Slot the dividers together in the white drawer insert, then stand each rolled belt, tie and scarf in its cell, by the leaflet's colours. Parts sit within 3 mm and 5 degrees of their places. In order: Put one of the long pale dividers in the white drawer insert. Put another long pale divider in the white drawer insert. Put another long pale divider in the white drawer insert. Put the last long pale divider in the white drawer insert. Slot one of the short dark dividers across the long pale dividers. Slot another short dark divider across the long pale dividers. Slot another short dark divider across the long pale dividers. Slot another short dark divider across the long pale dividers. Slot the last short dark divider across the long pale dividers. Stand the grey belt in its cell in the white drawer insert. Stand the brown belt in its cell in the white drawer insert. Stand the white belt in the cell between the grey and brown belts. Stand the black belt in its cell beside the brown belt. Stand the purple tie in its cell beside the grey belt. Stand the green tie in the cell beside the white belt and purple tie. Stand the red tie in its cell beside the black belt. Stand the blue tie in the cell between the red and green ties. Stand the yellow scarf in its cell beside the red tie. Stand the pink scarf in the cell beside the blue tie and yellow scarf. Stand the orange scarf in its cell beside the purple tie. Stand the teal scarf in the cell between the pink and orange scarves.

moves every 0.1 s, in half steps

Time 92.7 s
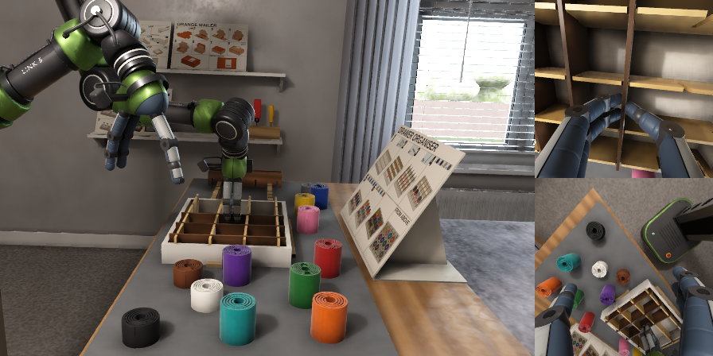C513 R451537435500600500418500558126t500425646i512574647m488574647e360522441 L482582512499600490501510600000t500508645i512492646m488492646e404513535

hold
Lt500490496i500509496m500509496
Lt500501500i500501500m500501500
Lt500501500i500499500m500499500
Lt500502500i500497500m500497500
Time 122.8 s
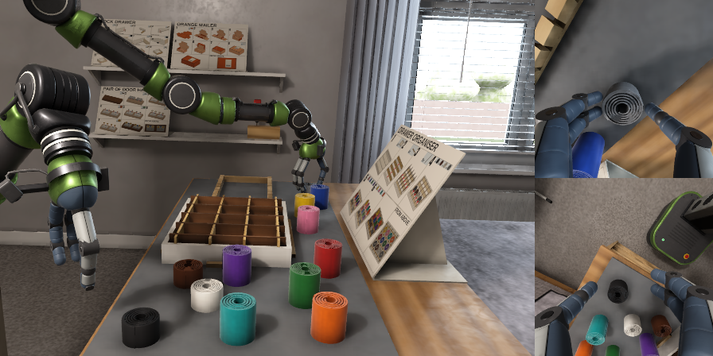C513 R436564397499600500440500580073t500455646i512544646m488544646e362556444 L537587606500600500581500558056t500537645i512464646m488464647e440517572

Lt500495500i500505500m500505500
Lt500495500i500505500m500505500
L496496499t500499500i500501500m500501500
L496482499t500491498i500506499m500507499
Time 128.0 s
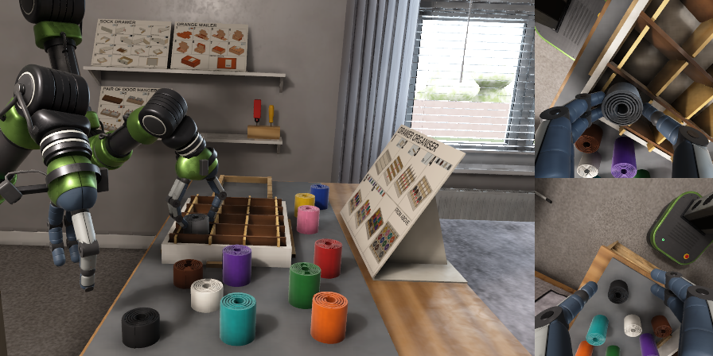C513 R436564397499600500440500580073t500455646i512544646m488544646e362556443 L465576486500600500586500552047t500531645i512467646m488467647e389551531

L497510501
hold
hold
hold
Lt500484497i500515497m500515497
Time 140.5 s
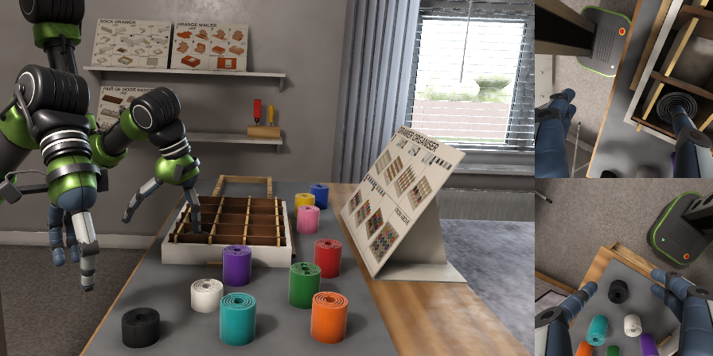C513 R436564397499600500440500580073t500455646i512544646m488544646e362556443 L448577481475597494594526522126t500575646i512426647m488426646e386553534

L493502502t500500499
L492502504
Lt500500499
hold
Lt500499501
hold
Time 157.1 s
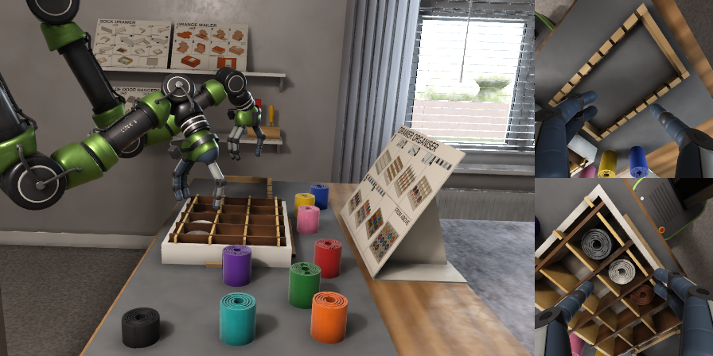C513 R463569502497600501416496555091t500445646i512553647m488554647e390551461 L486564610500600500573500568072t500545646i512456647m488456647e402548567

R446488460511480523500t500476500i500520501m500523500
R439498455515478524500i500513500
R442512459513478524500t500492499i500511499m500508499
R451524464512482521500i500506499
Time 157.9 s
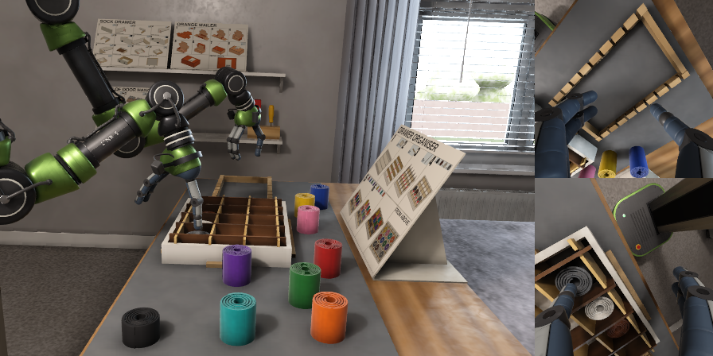C513 R449575492476597510411474538126t500425646i512574647m488574646e382554451 L486564610500600500573500568072t500545646i512456647m488456647e402548567

R497512497
R499512497
R498512499
R496510499
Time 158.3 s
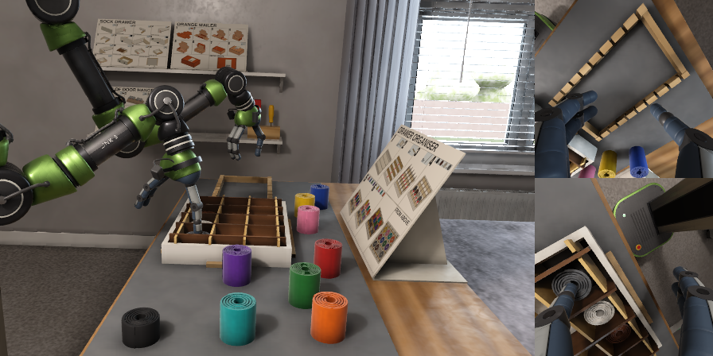C513 R449577492476597510411474538126t500425646i512574647m488574647e381555450 L486564610500600500573500568072t500545646i512456647m488456647e402548567

R494506500
R494502500
R494500500
R494500500
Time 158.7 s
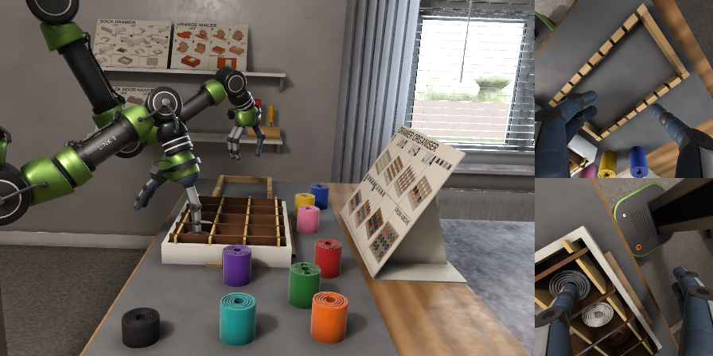C513 R448578492477597510411475538126t500424645i512574647m488574647e380555450 L486564610500600500573500568072t500545646i512456647m488456647e402548567

hold
hold
Rt500502501
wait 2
R499496497
R501492498
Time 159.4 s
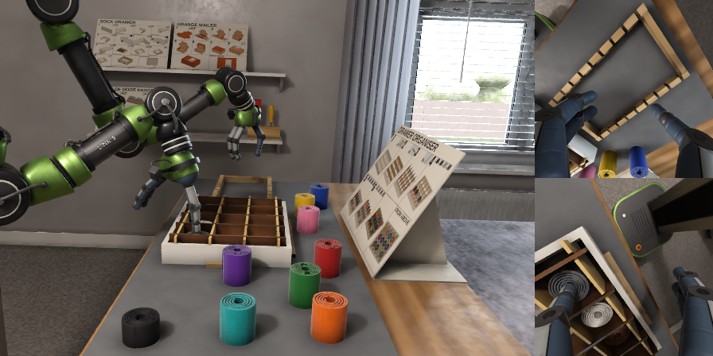C513 R448577492477597510411475538126t500424645i512574647m488574647e380555450 L486564610500600500573500568072t500545646i512456647m488456647e402548567

R503496497t500502501
R503502497t500501500
R501506498t500499500
R496504499
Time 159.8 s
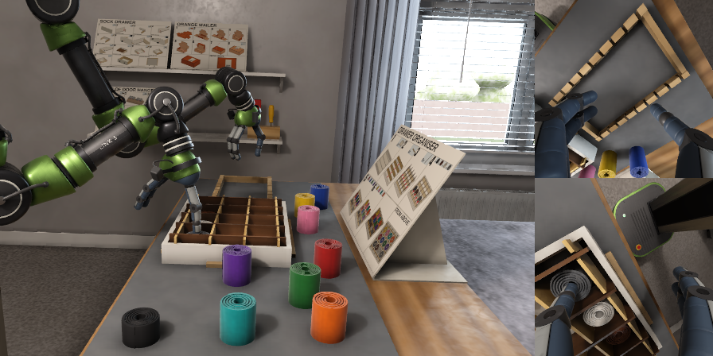C513 R448577492477597510411475538126t500426646i512574647m488574647e380555450 L486564610500600500573500568072t500545646i512456647m488456647e402548567

R494502500
R494502500t500499499
hold
hold
R496500499t500501500
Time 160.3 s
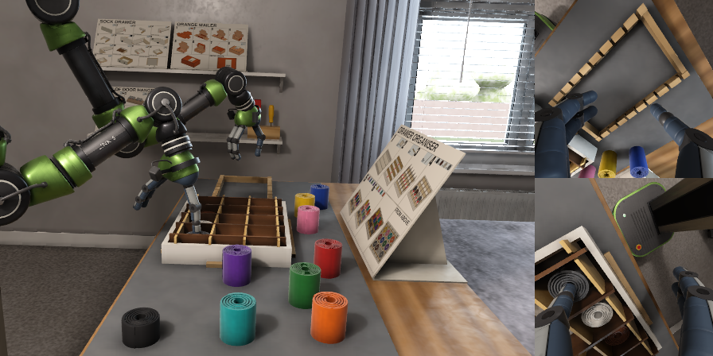C513 R448578492477597510411475538126t500424645i512574647m488574647e380555450 L486564610500600500573500568072t500545646i512456647m488456647e402548567

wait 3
Rt500502501
R499498497
R501494498
R503494497t500502501
R503500497
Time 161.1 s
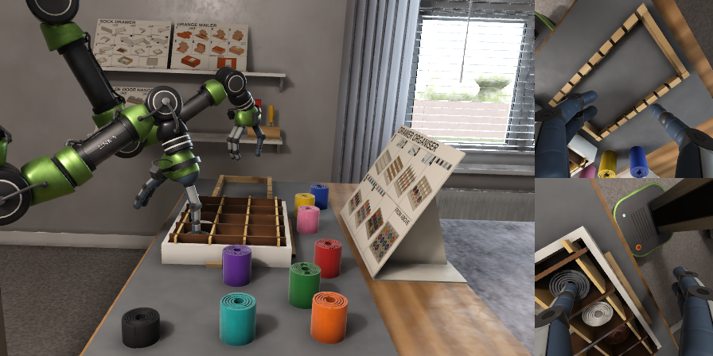C513 R448577492477597510411474538126t500426646i512574647m488574647e380555450 L486564610500600500573500568072t500545646i512456647m488456647e402548567

R503504497t500500501
R498506499t500499500
R494504500
R492504499
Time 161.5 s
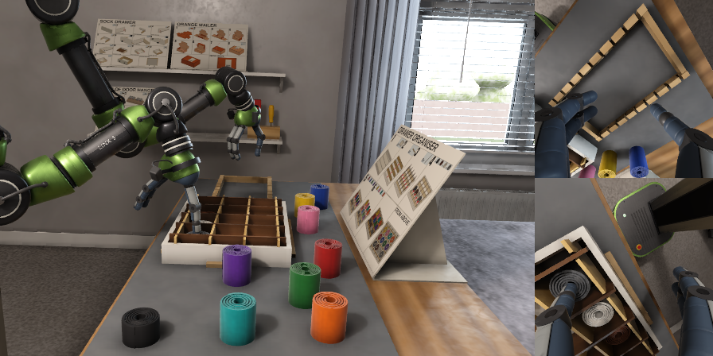C513 R448578492477597510411475538126t500425646i512574647m488574647e380555450 L486564610500600500573500568072t500545646i512456647m488456647e402548567

hold
hold
R496502499t500501500
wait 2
R499498497
R501494498
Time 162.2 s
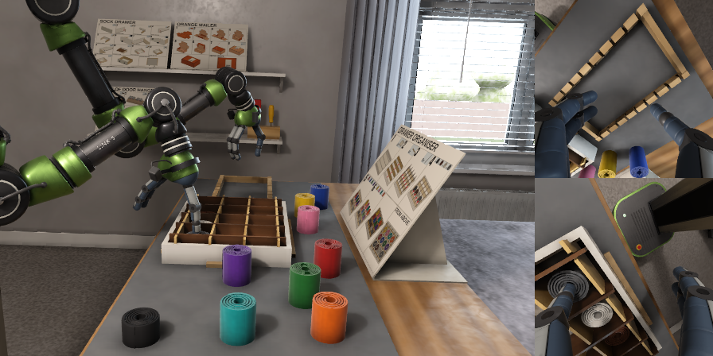C513 R448578492477597510411475538126t500424645i512574647m488574647e380555450 L486564610500600500573500568072t500545646i512456647m488456647e402548567

R503498497t500502501
R503502497
R501506498t500501500
R496504499t500499500
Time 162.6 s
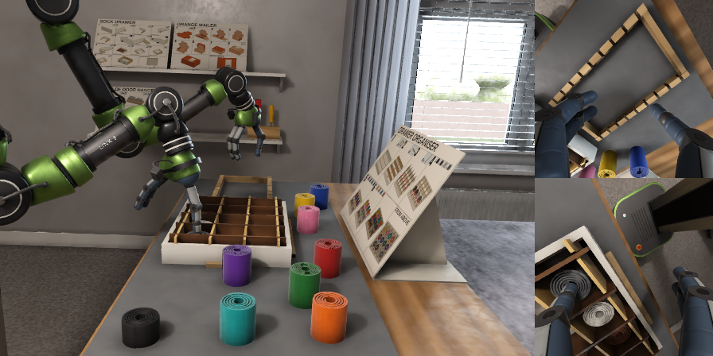C513 R449578492477597510411475538126t500426646i512574647m488574647e380555450 L486564610500600500573500568072t500545646i512456647m488456647e402548567

R494504500
R492504499
hold
hold
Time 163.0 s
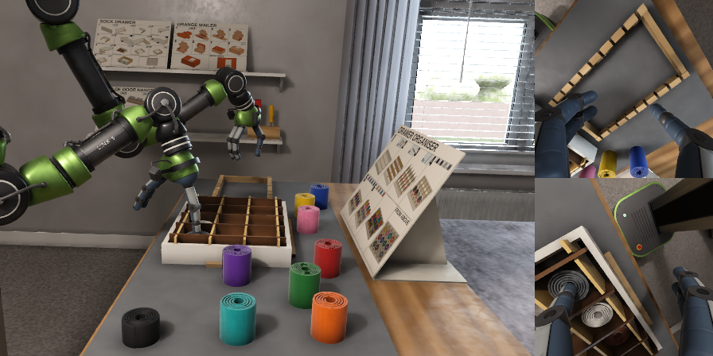C513 R448578492477597510411475538126t500424645i512574647m488574647e379555450 L486564610500600500573500568072t500545646i512456647m488456647e402548567

hold
R499498497t500502500
R501496496
R503498497
R503504497
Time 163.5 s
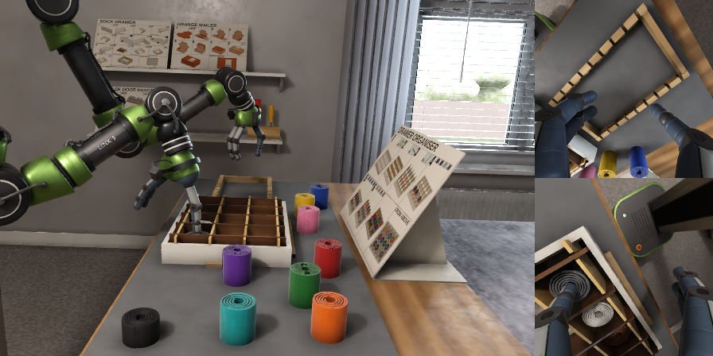C513 R448578492477597510411475538126t500425645i512574647m488574647e380555450 L486564610500600500573500568072t500545646i512456647m488456647e402548567

R501506498
R496506499t500500501
R494506500
R492506499
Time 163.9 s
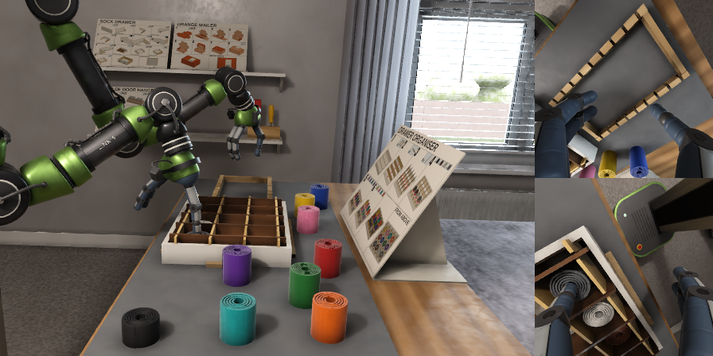C513 R448578492478597510411476538126t500425646i512574647m488574647e380555450 L486564610500600500573500568072t500545646i512456647m488456647e402548567

hold
Rt500501500
R496504499
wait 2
R497498497t500502501
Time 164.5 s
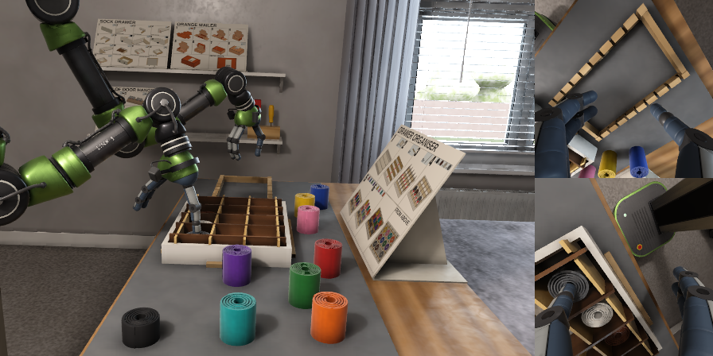C513 R448578492478597510411476538126t500424645i512574647m488574647e379555450 L486564610500600500573500568072t500545646i512456647m488456647e402548567

R499496497
R503496497t500503501
R505500498
R503504497
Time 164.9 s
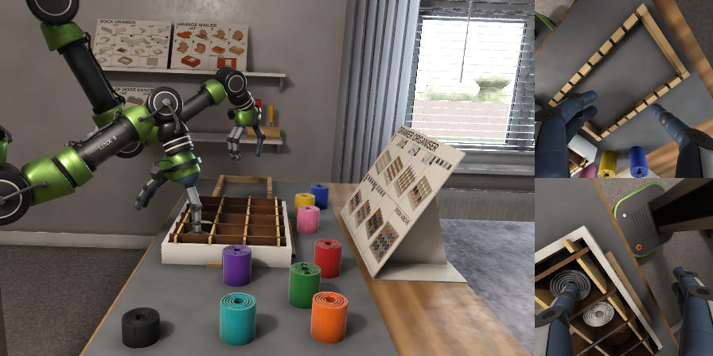C513 R449578492477597510411475538126t500426646i512574647m488574647e380555450 L486564610500600500573500568072t500545646i512456647m488456647e402548567

R499508497
R496508499
R494508500t500499500
R494506500
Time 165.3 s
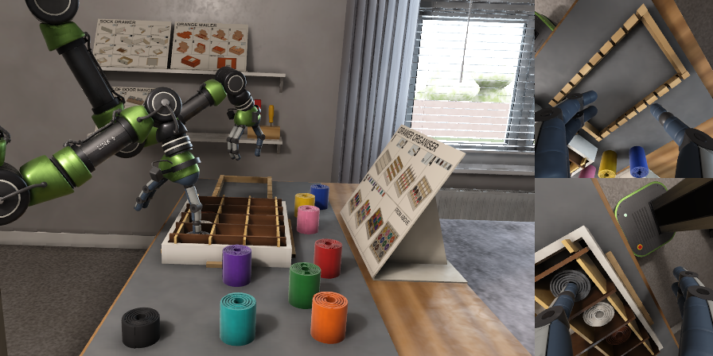C513 R448578492478597510411476538126t500425646i512574647m488574647e380555450 L486564610500600500573500568072t500545646i512456647m488456647e402548567

R492506499
hold
hold
hold
R496488499t500505501i500496500m500496500
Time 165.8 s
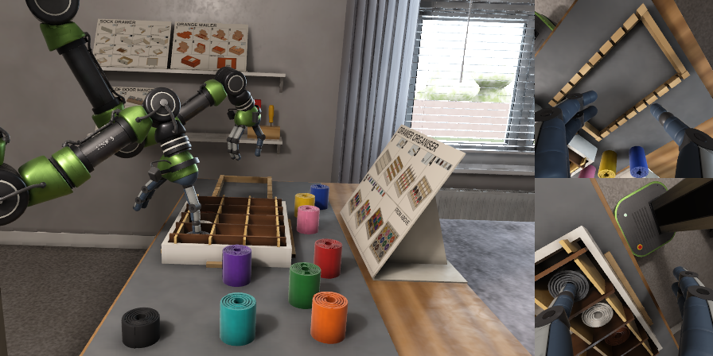C513 R448578492478597510411476538126t500424645i512574647m488574647e379555450 L486564610500600500573500568072t500545646i512456647m488456647e402548567

R498472493t500513501i500488500m500488500
R501460468499504502500t500512500i500489500m500488500
R502458439496508499500t500510499i500490499m500489499
R504468410495512496500t500510499i500490499m500489499
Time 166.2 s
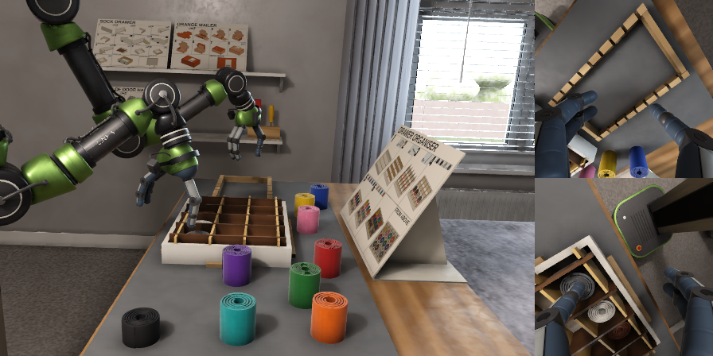C513 R448572488478597509412476540106t500437646i512561647m488560647e380555449 L486564610500600500573500568072t500545646i512456647m488456647e402548567

R506478394494514494500t500511500i500489500m500489500
R506488386492516493500t500512500i500488500m500487500
R508492382493516491500t500511500i500494500m500494500
R509496378493518491500t500505500i500495500m500495500
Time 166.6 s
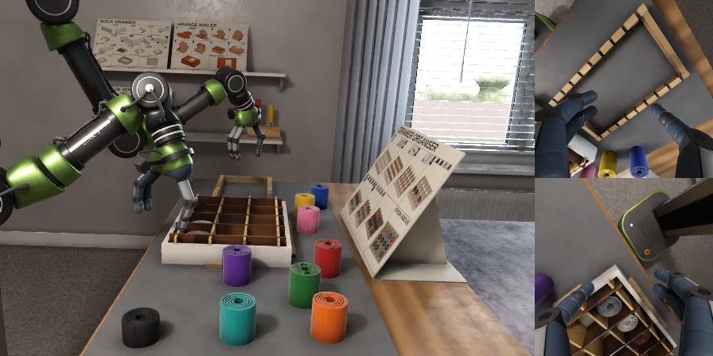C513 R450569468482598508415481549079t500451646i512548647m488547646e376556445 L486564610500600500573500568072t500545646i512456647m488456647e402548567

R508498376493518491500t500501500i500499500m500498500
R508500374491518490500t500505500i500494500m500494500
R508500374491518490500t500502500i500497500m500498500
R508500374491518490500t500505500i500496500m500496500
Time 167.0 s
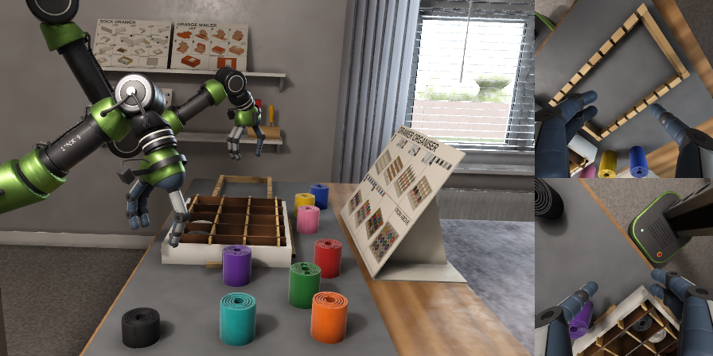C513 R452569446489599506420487559071t500456646i512544647m488543646e371556442 L486564610500600500573500568072t500545646i512456647m488456647e402548567

R508502376493518491500t500499500i500499500m500501500
R508506380493516491500i500501500
R509508384493516491500i500501500
R509516391493516491500
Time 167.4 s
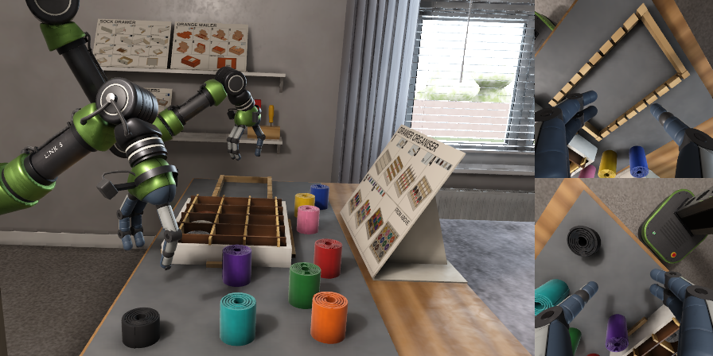C513 R454570424494600503427494568071t500455646i512544647m488543646e370556441 L486564610500600500573500568072t500545646i512456647m488456647e402548567

R506522398494514492500
R505534413496512492500
R504542427496510494500
R504542453496508494500
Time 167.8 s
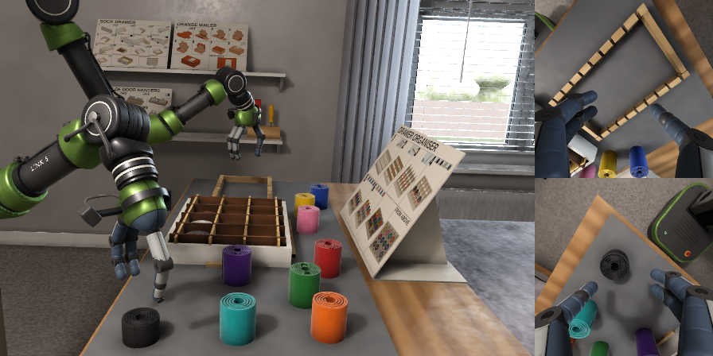C513 R455576408498600501432498573072t500455646i512544647m488544646e369556440 L486564610500600500573500568072t500545646i512456647m488456647e402548567

R501538473
R500528489
R498518495
hold
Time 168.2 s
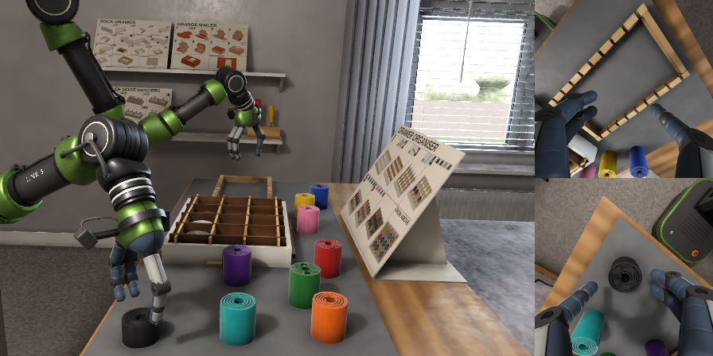C513 R456581404500600500434500575072t500455646i512544647m488544646e367556441 L486564610500600500573500568072t500545646i512456647m488456647e402548567

hold
hold
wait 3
R499500502
hold
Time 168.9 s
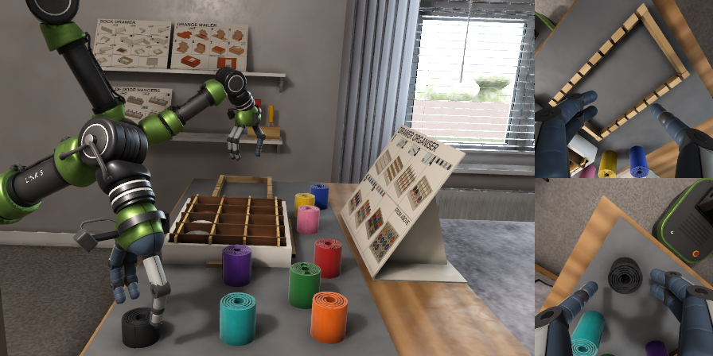C513 R456582404500600500434500575072t500455646i512544647m488544646e367556441 L486564610500600500573500568072t500545646i512456647m488456647e402548567

hold
hold
R498510499t500504500i500496500m500496500
R498522499t500505500i500495500m500495500
R498528499t500505500i500495500m500495500
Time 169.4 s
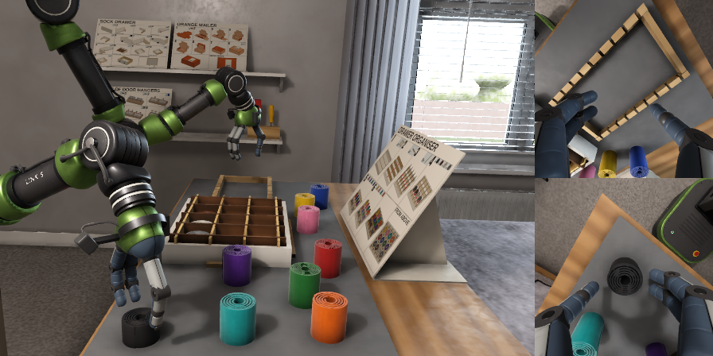C513 R456583405500600500434500575066t500458646i512542647m488541646e366556441 L486564610500600500573500568072t500545646i512456647m488456647e402548567

R498526499t500505500i500495500m500495500
R498518499t500505500i500495500m500495500
Rt500505500i500495500m500495500
Rt500505500i500495500m500495500
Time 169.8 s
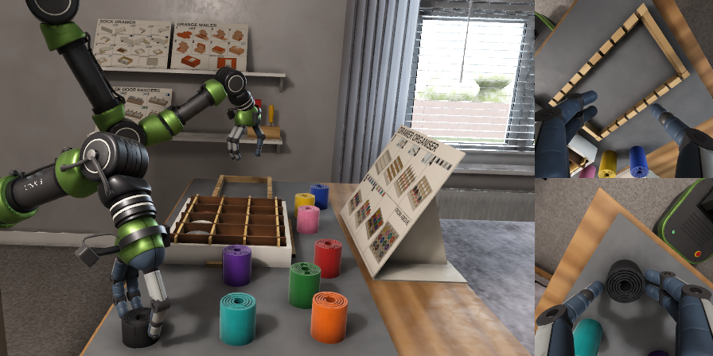C513 R456587404500600500434500575055t500464646i512536647m488536646e365556442 L486564610500600500573500568072t500545646i512456647m488456647e402548567

Rt500505500i500495500m500495500
Rt500505500i500495500m500500501
R498496499t500504499i500497500m500497500
R497482501t500513497i500491498m500490498
R498462506t500521494i500484496m500483496
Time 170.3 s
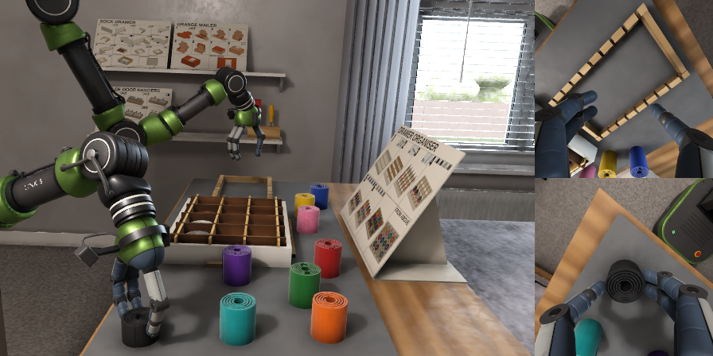C513 R456586405500600500434500575049t500467645i512533647m488534647e365556442 L486564610500600500573500568072t500545646i512456647m488456647e402548567

R500440523t500523493i500481495m500481495
R502426543500498500500t500523493i500481495m500480495
R505428570500496500500
R506440591500494500500
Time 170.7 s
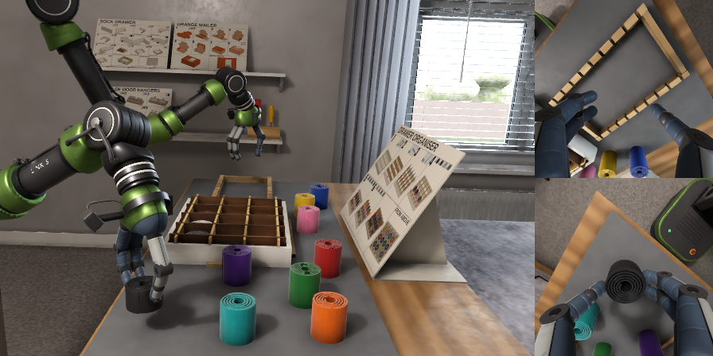C513 R456575411500600499433501574047t500469645i512533646m488533646e368556441 L486564610500600500573500568072t500545646i512456647m488456647e402548567

R506456610502494501500
R506470621502494501500
R507484625502494501500
R507492630502494501500
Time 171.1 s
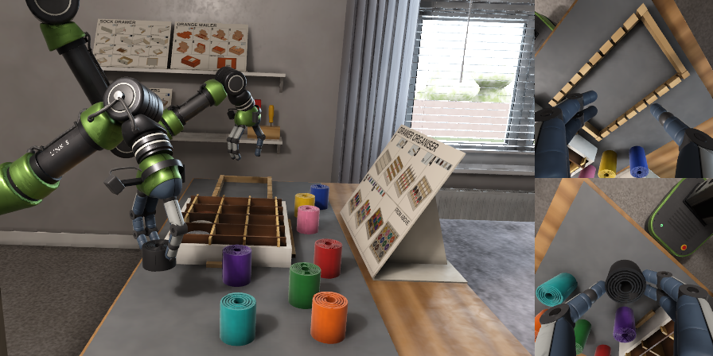C513 R458569432500600499430501572047t500469645i512533646m488533646e370556441 L486564610500600500573500568072t500545646i512456647m488456647e402548567

R507498632502494501500
R509498632502492501500
R509500632502492501500
R509500632502492501500
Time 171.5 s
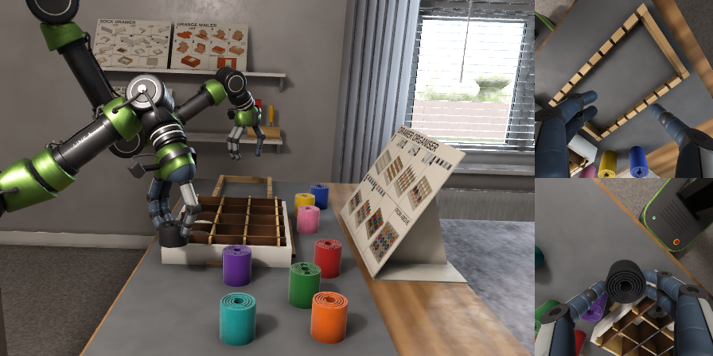C513 R459569456500600499427501568047t500469645i512533646m488533646e375556444 L486564610500600500573500568072t500545646i512456647m488456647e402548567

R509500632502494501500
R509498632502494501500
R509498632502494501500
R507498632502494501500
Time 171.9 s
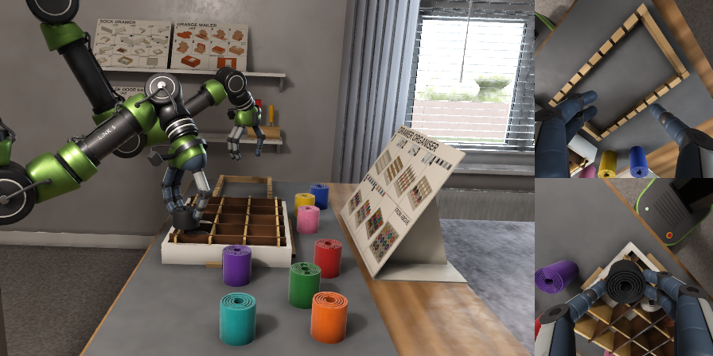C513 R461569480500600499424500566047t500469645i512533646m488533646e383554452 L486564610500600500573500568072t500545646i512456647m488456647e402548567

R507498632503492499500
R507498632503492499500
R507498630502492501500
R508498628502494501500
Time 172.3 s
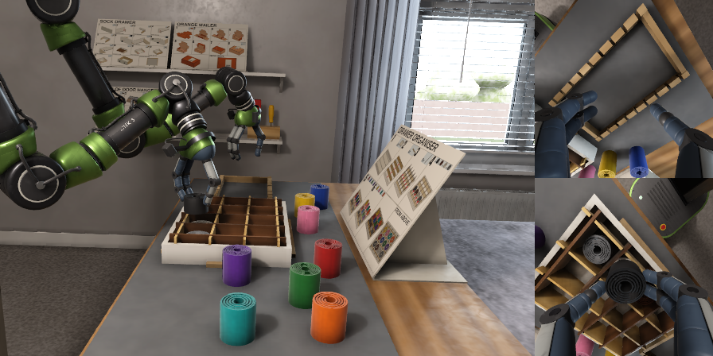C513 R463569504500600499422500562047t500469645i512533646m488533646e391550463 L486564610500600500573500568072t500545646i512456647m488456647e402548567

R508500623502494501500
R508502617501494498500
R505504608501494498500
R504504597
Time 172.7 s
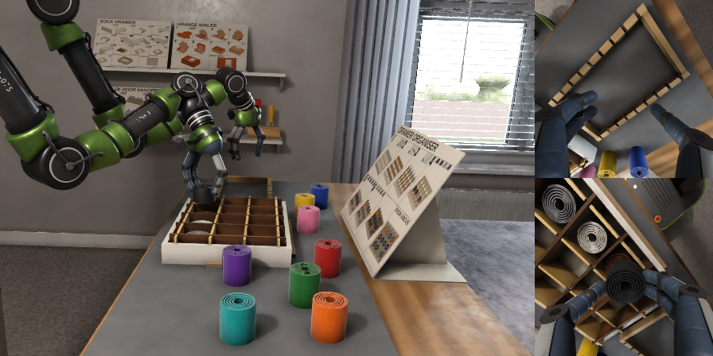C513 R464569526500600499419501559047t500469645i512533646m488533646e397544476 L486564610500600500573500568072t500545646i512456647m488456647e402548567

R503506575502496501500
R502508554
R502508530
R500506517503498499500
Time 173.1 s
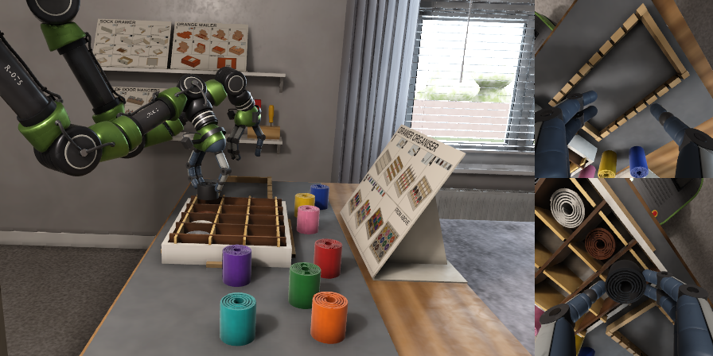C513 R465571537499600499418500558047t500469645i512533646m488533646e399540483 L486564610500600500573500568072t500545646i512456647m488456647e402548567

hold
hold
hold
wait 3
R498498495
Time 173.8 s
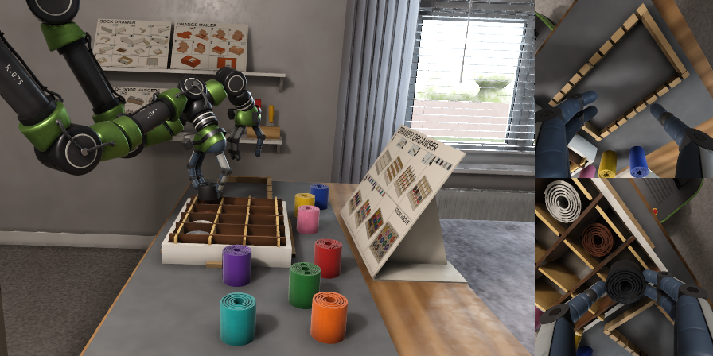C513 R465572538500600500418500557047t500469645i512533646m488533646e399540483 L486564610500600500573500568072t500545646i512456647m488456647e402548567

hold
hold
hold
R498510495
